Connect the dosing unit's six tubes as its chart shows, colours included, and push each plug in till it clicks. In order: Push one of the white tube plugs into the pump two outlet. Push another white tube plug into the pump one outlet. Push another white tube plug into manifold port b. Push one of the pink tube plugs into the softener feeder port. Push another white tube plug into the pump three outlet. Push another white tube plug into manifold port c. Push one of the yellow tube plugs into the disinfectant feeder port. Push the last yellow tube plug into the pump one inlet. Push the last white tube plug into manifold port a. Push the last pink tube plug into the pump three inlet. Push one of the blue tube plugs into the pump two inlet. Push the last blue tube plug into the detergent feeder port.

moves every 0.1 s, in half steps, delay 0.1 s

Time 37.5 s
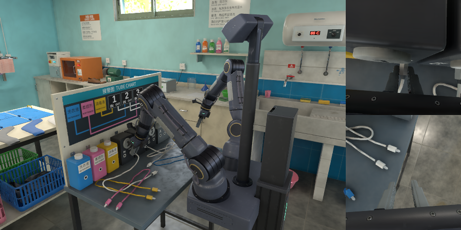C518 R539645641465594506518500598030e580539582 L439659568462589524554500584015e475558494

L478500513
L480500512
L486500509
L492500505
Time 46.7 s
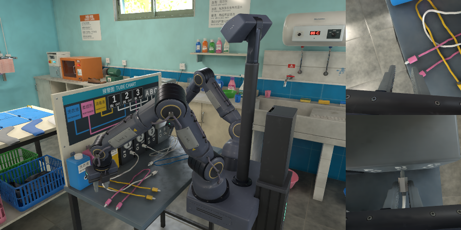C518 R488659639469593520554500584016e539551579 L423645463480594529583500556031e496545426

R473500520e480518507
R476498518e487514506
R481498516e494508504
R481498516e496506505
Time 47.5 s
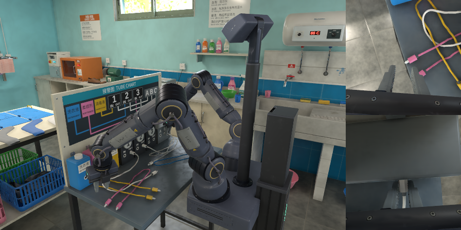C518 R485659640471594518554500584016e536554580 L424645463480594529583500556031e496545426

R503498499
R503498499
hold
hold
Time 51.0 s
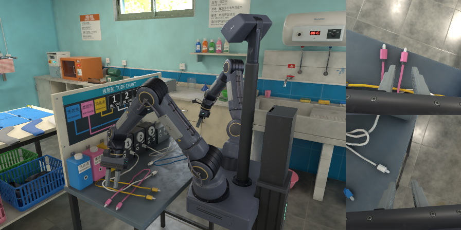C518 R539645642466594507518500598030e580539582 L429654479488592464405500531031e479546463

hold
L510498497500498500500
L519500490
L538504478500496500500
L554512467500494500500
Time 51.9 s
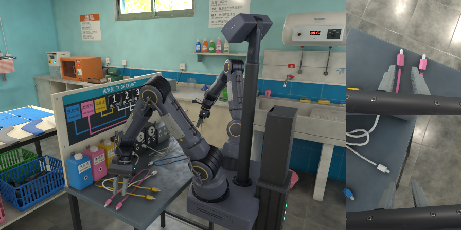C518 R539645642466594507518500598030e580539582 L439661472490592463404500527031e481545461

L500542483
R501498498 L500522489500500500470
hold
L500502500
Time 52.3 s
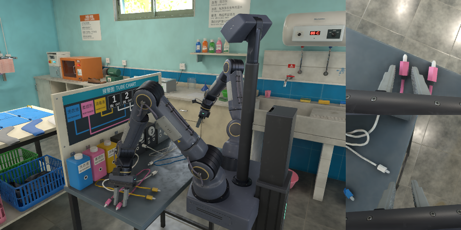C518 R538645642466594507518500598030e580539582 L440670468490592462403500526031e476549463

hold
hold
hold
L501498498
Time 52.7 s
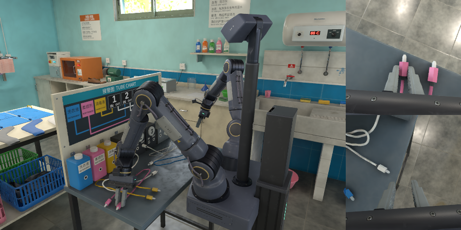C518 R538645642466594507518500598030e580539582 L439670468490592462403500526016e476549464

L501490498
L501478498
L500448500
L499420502500504500500
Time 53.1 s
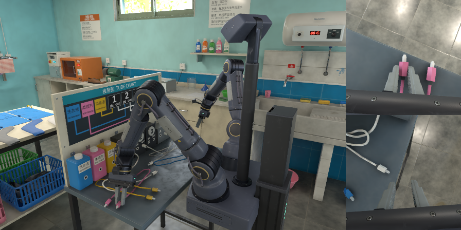C518 R538645642466594507518500598030e580539582 L439667468490592462403500526016e477548463

L494410510502514501500
L488418521500528500500
L477446538500546500500
L468474554500562500500
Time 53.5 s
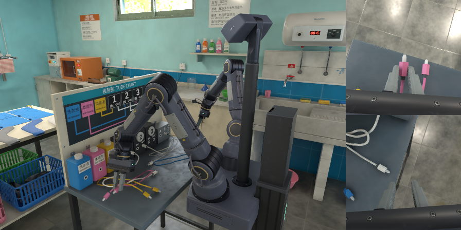C518 R539645642466594507518500598030e580539582 L437650471485592465408500540016e487541456

L464492565500572500500
L463498567500576500500
L463500567502578501500
L465500568502578501500
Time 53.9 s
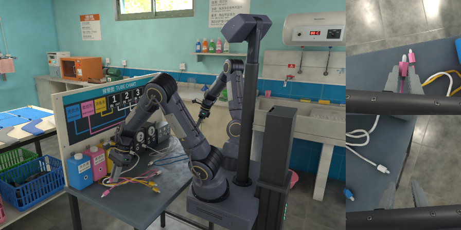C518 R538645642466594507518500598030e580539582 L429649485469592476440501580016e487541456

L467498569502578501500
L466498571501578498500
L468498567501576498500e472520489
L467500569500578500500e466524487
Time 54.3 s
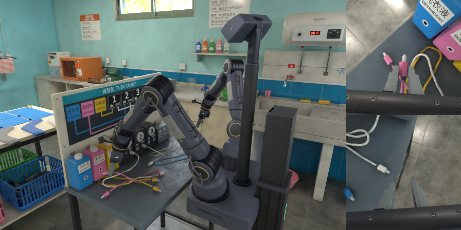C518 R538645642466594507518500598030e580539582 L422649499462593496491500600016e484543456

L469506568502576501500e460528487
L473516563502570501500
L479532548502556501500
L487544534500542500500
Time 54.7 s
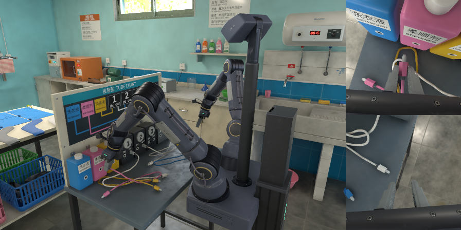C518 R538645642466594507518500598030e580538582 L416651513465593516541500591016e476549454

L495538518500524500500
L500522506
L502510501
hold
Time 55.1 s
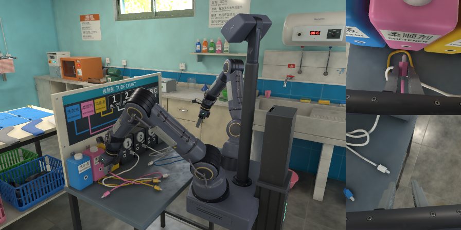C518 R538645642466594507518500598030e580538582 L415658516468593521554500584016e470554455

hold
hold
L498498499
L496498500499502502500
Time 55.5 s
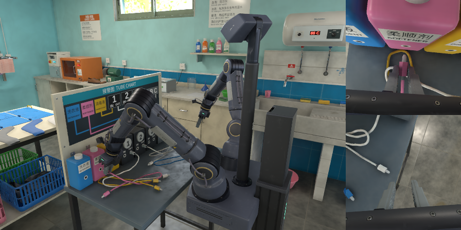C518 R538645642466594507518500598030e580538582 L415658516468593521554500584016e470555455

L489500506501504503500
L482500512
L475498516
L471498519
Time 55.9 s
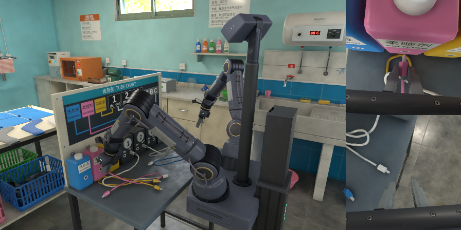C518 R538645642466594507518500598030e580538582 L412659518468592521555500583016e468556456

L472498517
L473498515
L475498514
L481498510
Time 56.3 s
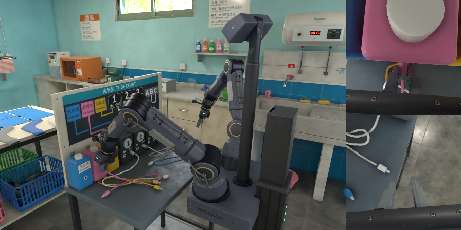C518 R539645641466594507518499598030e580539582 L408659521469593521555500583016e465559458

L481498510
hold
L487498506
L493498502
L501498498
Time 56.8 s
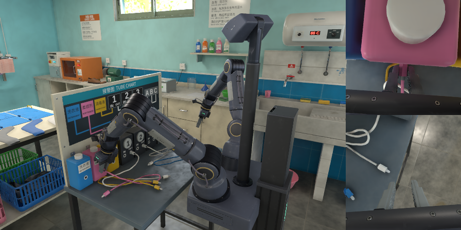C518 R539645641466594507518499598030e580539582 L408659521470593520555500583016e465560458

L504498495
L506498496
hold
hold
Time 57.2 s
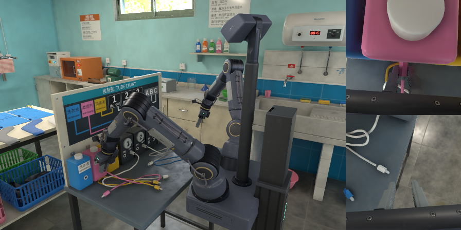C518 R538645642466594507518500598030e580539582 L408659521468592522555500583016e466558458

hold
R501500496499504502500 L506498496500500500511
R498500495499510502500 L506496496
R490500492499528502500e491494486 L508488495
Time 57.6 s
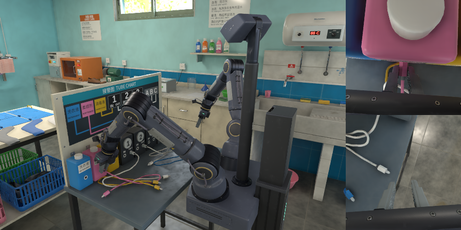C518 R538645641465593507520500598030e580538582 L408659521467592522555500583018e466558458

R484500487502544501500 L509474493
R479500481502560501500 L515454489
R478500481501568503500 L521436480500502500503
R476502478501572503500 L525440464500504500500
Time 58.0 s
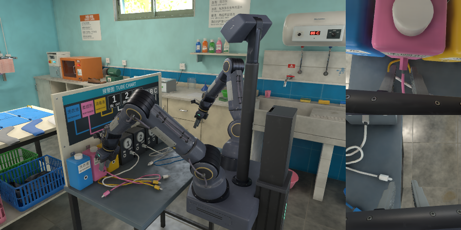C518 R535645639469593519551500586030e579537578 L411652519467592522555500583030e469555456

R476504478501572503500e423492449 L521460446498510499500
R478502479501572503500 L520482420499516497500
R478502479504572501500 L519494396499520497500
R479500477504572501500 L523498380499524497500
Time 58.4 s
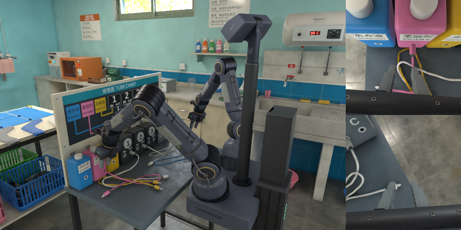C518 R530646635481593533587500550030e565535567 L415645506470592524562500578030e477549446

R480500475504574501500 L524498376499526497500
R481500478504572501500 L524500378499526497500e549496435
R482504476503574499500 L523500376496526499500e548496443
R482504476503572499500 L521500390496522499500
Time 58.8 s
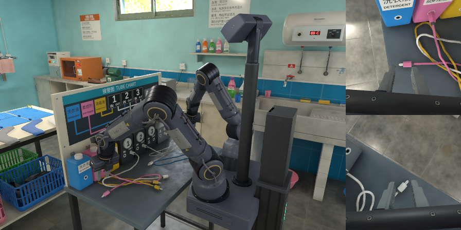C518 R526646630500591541600500500030e540542548 L419645481476593528575500566030e488547431

R482504474503572499500 L519498407498520499500
R482506474502572501500 L514498437498514499500
R482512474502566501500 L509498467498508499500
R488526480503552499500 L504498489
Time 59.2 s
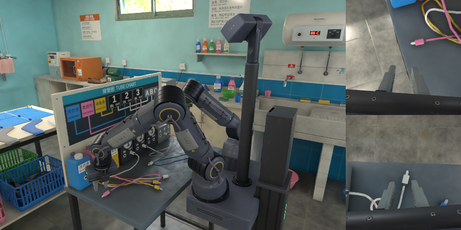C518 R521647624521591537587500451030e521560533 L422645464480593529582500557030e495546425

R492534486501538498500
R498530493500520500500 L503498499
R501520498
hold
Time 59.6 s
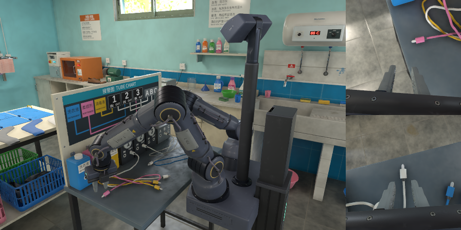C518 R519653622530590532573500432030e513571531 L423645463480594529583500556030e496546424

R503502499500500500500
hold
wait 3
R503500503 L504498501
hold
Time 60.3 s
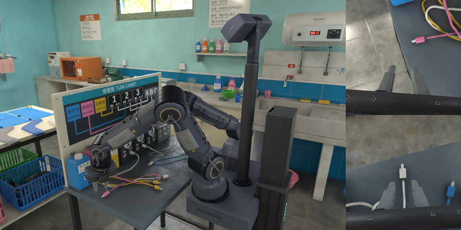C518 R519654622530590532573500432030e512572531 L423645463480594529583500556030e496546424

hold
L504498501
hold
hold
R505504504500502500500
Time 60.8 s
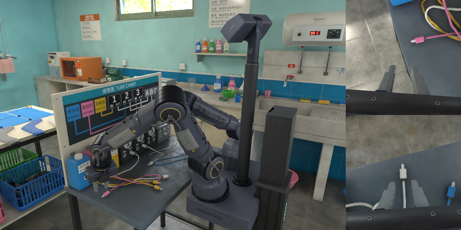C518 R519654622530590532573500432030e512572532 L423645463480594529583500556030e496546425

R508514507
R514534514502504501500e484524513
R519552518503504499500
R519562518
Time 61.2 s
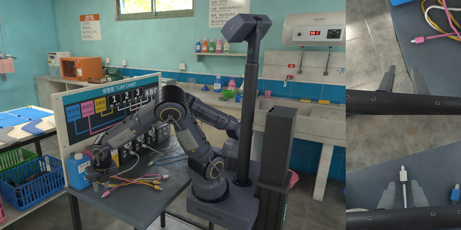C518 R521659624531590532572500431030e511574533 L423645463480594529583500556030e496546425

R518558515
R513542510
R509524505502500501470
hold
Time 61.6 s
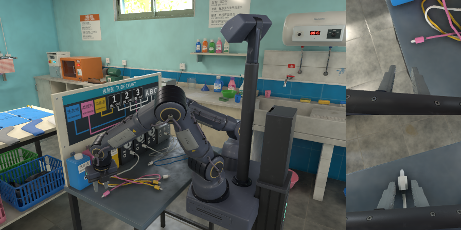C518 R524669627532589532572500430030e507579539 L423645464480594529583500556030e496546425

hold
R502500501
hold
hold
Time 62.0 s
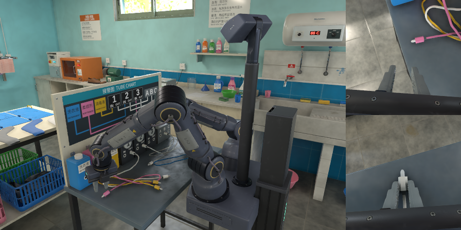C518 R524670627531589533572500430017e507580539 L423645463480594529583500556030e496546425

R502498501
R502490501
R502476501
R502448501
R500422500500496500500
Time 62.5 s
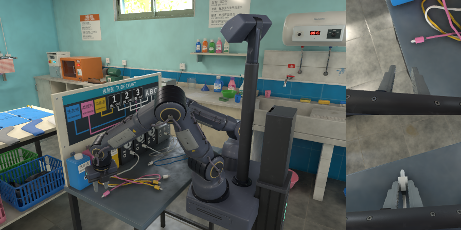C518 R524668627531589533572500430017e508579539 L423645464480594529583500556030e496546425

R491414496498486499500
R479422494498474499500e531456469
R461448489500456500500e532458467
R446476485500442500500e534458473
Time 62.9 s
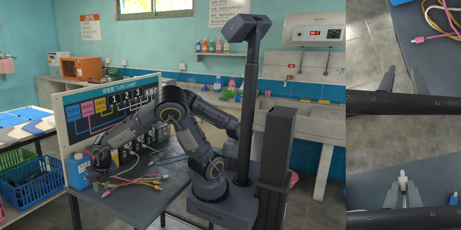C518 R521652626528589535578500438017e513569534 L423645463480594529583500556030e496546425

R436492482499432502500e539452483
R433498480499428502500
R431498480499428502500
R431498478500428500500
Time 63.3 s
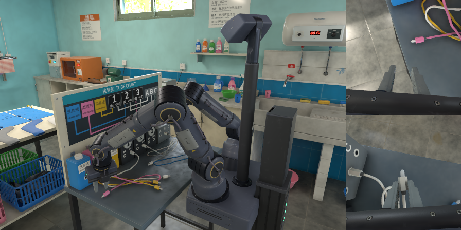C518 R509649622509590544598500479017e521560530 L423645463480594529583500556030e496546425

R431498478499428502500
R432498476499428502500
R433498474499428502500
R433500474500426500500
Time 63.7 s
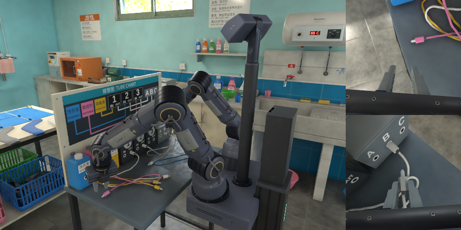C518 R494649618486590542595500530017e531549537 L423645464480594529583500556030e496546425

R435506473500430500500
R439514474500432500500
R452530479497446501500
R467542485497462501500
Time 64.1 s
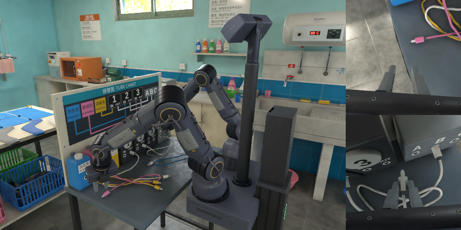C518 R480650612468590531569499572017e538544552 L423645463480594529583500556030e496546425

R484538492499480502500
R495524496500492500500
R503510499
hold
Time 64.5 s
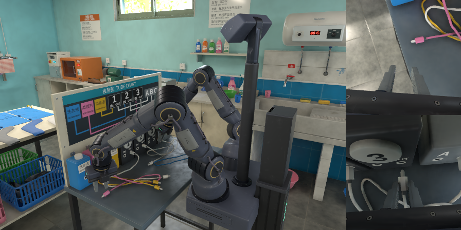C518 R475657610463590524554500584017e537546563 L423645464480594529583500556030e496546425

hold
hold
R500500500501498503500
R497502503502498505500
R490502509502498505500
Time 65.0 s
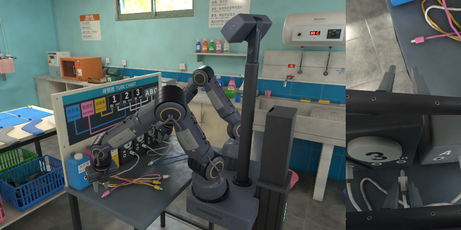C518 R475658610463590524554500584017e537546563 L423645463480594529583500556030e496546425

R482502514502498505500
R474502518
R471500519
R473498520
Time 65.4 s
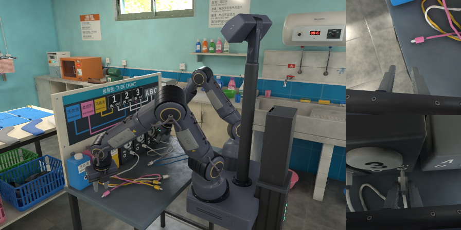C518 R471659612460588525553500585017e536548566 L423645464480594529583500556030e496546425

R470498521
R473498520
R473498520
hold
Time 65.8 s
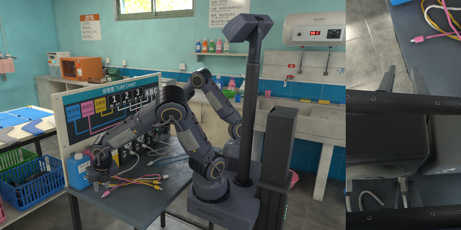C518 R469659613462590523553501585017e533550566 L423645463480594529583500556030e496546425

hold
R482498514
R493498506
R499498502
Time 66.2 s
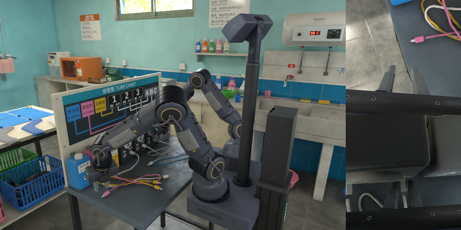C518 R468659614462589523553501585017e533550566 L423645463480594529583500556030e496546425

R505498498
hold
hold
hold
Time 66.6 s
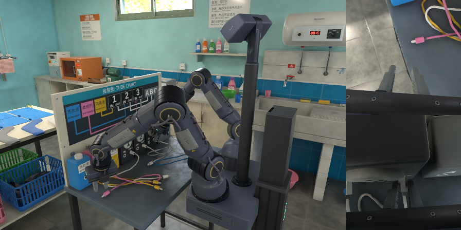C518 R468659614460588525553500585017e534550566 L423645464480594529583500556030e495546425

R505498498502498501510
hold
R505498498500500500500
hold
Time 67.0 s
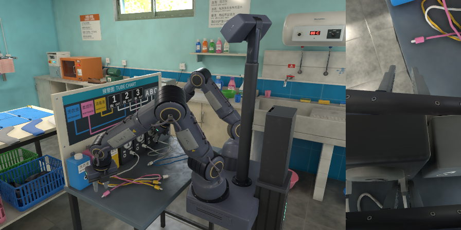C518 R469659614460588525553500585025e534549566 L423645464480594529583500556030e496546425

hold
R502498501
R504492500
R508484497
R514470492
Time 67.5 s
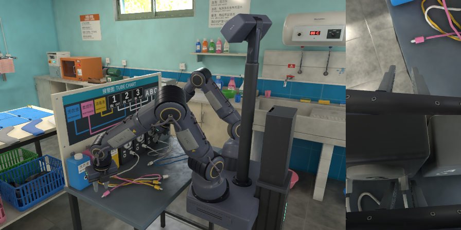C518 R469658614460588525553500585027e535549566 L423645464480594529583500556030e496546425

R520452486500498500500
R520446476500490500503
R514460465498478499500e539476494
R505482453498462495500e534486513
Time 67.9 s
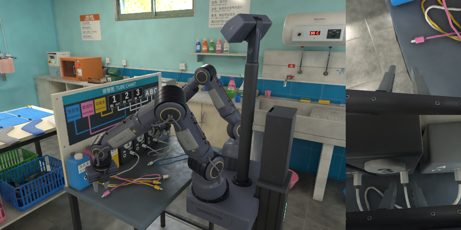C518 R472650611459588524551500586027e541544562 L423645463480594529583500556030e496546425

R496496438498446495500e531492531
R494500427498436493500e530496539
R494500421498432493500e522500538
R496498421500432494500e514502531
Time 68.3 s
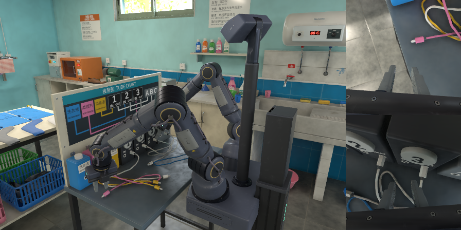C518 R472648598457590508518500598030e548542567 L423645464480594529583500556030e496546425

R497498419500430494500e505504526
R498500422500432494500e497508518
R497500424502432494500
R497500424502432494500
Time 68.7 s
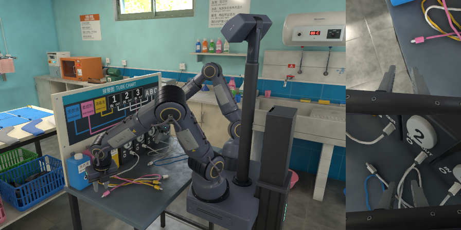C518 R471648582463592488469500595030e549542572 L423645464480594529583500556030e496546425

R500504427502434494500
R501514438504444495500
R501526453503458497500
R502530468501472498500
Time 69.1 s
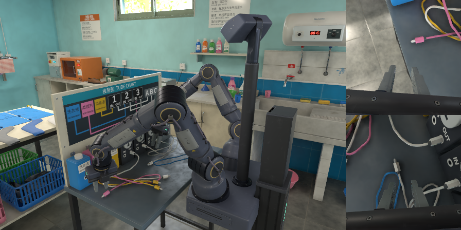C518 R470649567475594476430500571030e545545574 L423645464480594529583500556030e496546425

R502524488500488500500
R503512499
hold
R503500499500500500500
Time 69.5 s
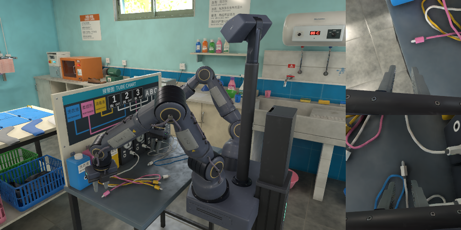C518 R470654563479594474421500561030e541548574 L423645464480594529583500556030e496546425

hold
hold
R497504497500500500496
R490512492499498502500
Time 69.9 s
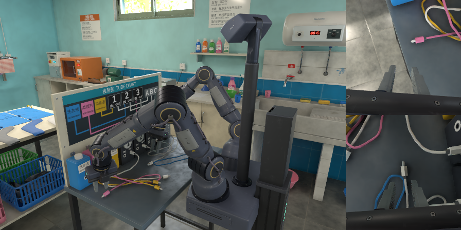C518 R470655563479594474421500561030e541548574 L423645463480594529583500556030e496546425

R481532482497496501500
R477550476
R482562476500498500500
R488558482
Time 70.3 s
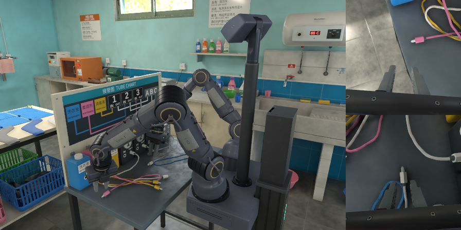C518 R466661560480594472420500560026e535552575 L423645464480594529583500556030e496546425

R494540489
R498522495
R504508501
R508502507
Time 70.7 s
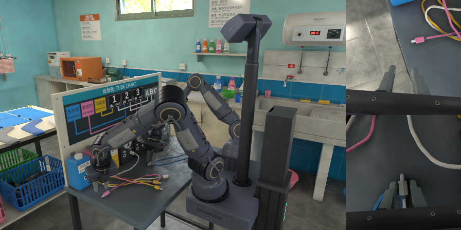C518 R464670557480594472420500560026e529557574 L423645464480594529583500556030e496546425

R509500510
R509500510
R508500507
R507500505500500500474
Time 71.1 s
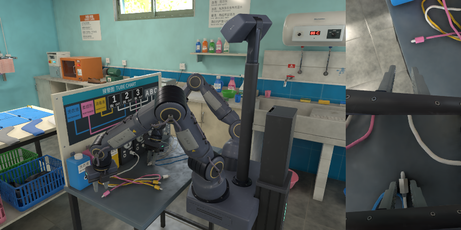C518 R465670558479594472420500560026e530557576 L423645463480594529583500556030e496546425

hold
hold
hold
hold
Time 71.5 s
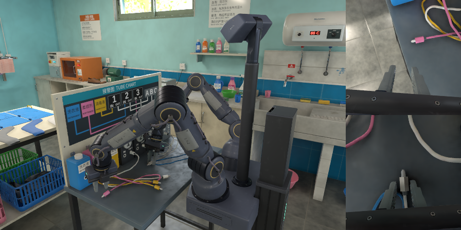C518 R465670558479594472420500560025e530557576 L423645463480594529583500556030e496546425

hold
R502498501
R502490501
R502476501
R502446501
